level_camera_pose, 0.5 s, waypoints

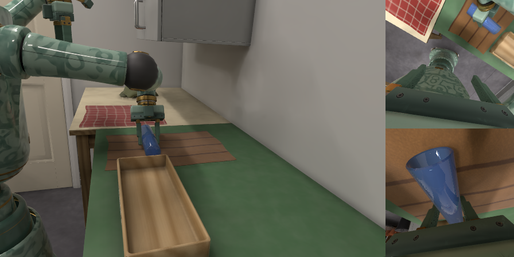R -131 332 818, 13 88 -45, 96 1 29, 47. L -384 41 812, 0 100 0, 58 0 -82, 110. Base. Camera 357, 2 32 95, 100 -6 0
R467583455513588455596501529047 L404510453500600500558500418110 B500500500

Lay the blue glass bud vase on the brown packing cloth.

R467583454512589455596501529066
